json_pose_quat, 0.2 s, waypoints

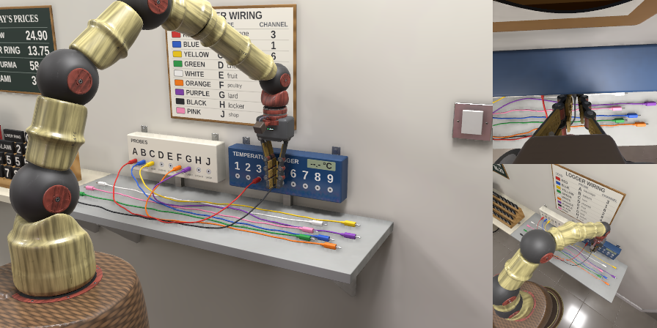R 620 -209 96, 1 1 -100, -1 -100 -1, 11. Base. Camera -636 -837 549, 83 48 -28, 49 -87 -3
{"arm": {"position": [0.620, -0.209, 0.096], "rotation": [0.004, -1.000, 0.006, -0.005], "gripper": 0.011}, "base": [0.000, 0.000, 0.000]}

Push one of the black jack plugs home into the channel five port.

{"arm": {"position": [0.630, -0.210, 0.098], "rotation": [0.004, -1.000, 0.006, -0.010], "gripper": 0.000}}
